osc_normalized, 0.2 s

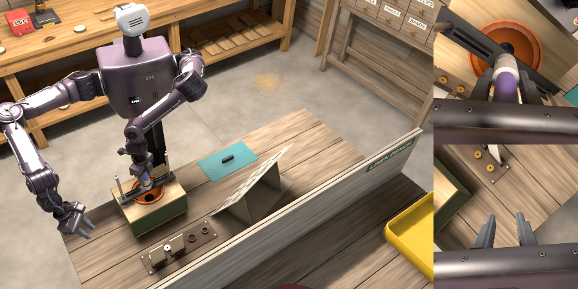R 553 -332 1002, 18 38 -91, 90 -43 0, 30. L 330 -84 943, 1 0 -100, -71 71 0, 39. Base. Camera 1387 -117 2231, -65 22 -73, 33 94 -1

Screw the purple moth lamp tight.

[0.000, 0.000, 0.000, 0.000, 0.000, 0.000, 0.45, 0.003, 0.000, 0.003, 0.001, 0.012, -0.614, 0.37, 0.000, 0.000, 0.000]
